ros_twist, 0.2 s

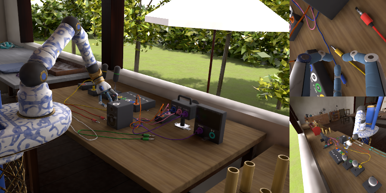R 553 98 805, 21 -51 -84, -31 78 -55, 27, tips 0 -22 133, 19 11 133, -19 11 133. Base. Camera -415 -1159 1376, 67 68 -31, 72 -69 5

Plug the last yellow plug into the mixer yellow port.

twist: {linear: {x: 0.003, y: 0.004, z: -0.048}, angular: {x: 0.02, y: 0.01, z: -0.05}}
gripper: {position: 0.028}
thumb: {thumb_x: 0.000, thumb_y: 0.000, thumb_z: 0.000}
index: {index_x: 0.000, index_y: 0.000, index_z: 0.000}
middle: {middle_x: 0.000, middle_y: 0.000, middle_z: 0.000}
cmd_vel: {linear: {x: 0.000, y: 0.000}, angular: {z: 0.00}}
